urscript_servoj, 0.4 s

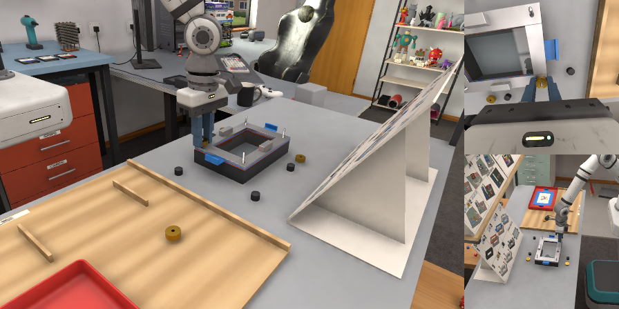R joints -32 40 105 0 35 40, 506 283 59, 0 0 -100, -14 -99 0, 22. Torso joints 569. Base. Camera 881 -238 369, -44 77 -47, 85 52 6
servoj([-0.5670, 0.6896, 1.8406, -0.0028, 0.6076, 0.7069])
rq_move(204)
set_torso([0.569])
set_base([0.000, 0.000, 0.0000])

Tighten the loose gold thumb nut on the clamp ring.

servoj([-0.5680, 0.6932, 1.8341, 0.0017, 0.6162, 1.6447])
rq_move(225)
set_base([0.000, 0.000, -0.0001])
